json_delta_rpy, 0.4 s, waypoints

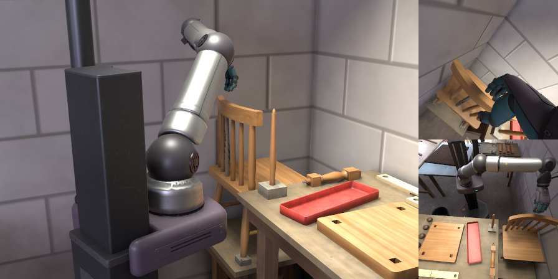R 588 436 312, 0 0 -100, 99 -15 0, 46, tips 15 16 124, 21 77 125, 4 77 125, -12 78 122, -28 80 109. Base. Camera -525 -822 595, 62 74 -27, 76 -65 -1

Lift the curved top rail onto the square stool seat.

{"arm": {"position": {"x": 34.8, "y": -15.2, "z": -68.3}, "rotation": {"roll": 0.1, "pitch": -0.1, "yaw": 0.6}, "thumb": {"thumb_x": 0.1, "thumb_y": -0.4, "thumb_z": 0.0}, "index": {"index_x": -0.1, "index_y": -0.5, "index_z": 0.1}, "middle": {"middle_x": 0.0, "middle_y": -0.3, "middle_z": -0.2}, "ring": {"ring_x": 0.0, "ring_y": -0.2, "ring_z": 0.0}, "little": {"little_x": -0.4, "little_y": 0.1, "little_z": -0.7}}, "base": {"forward": -0.3, "left": -0.3, "turn_left": 0.0}}
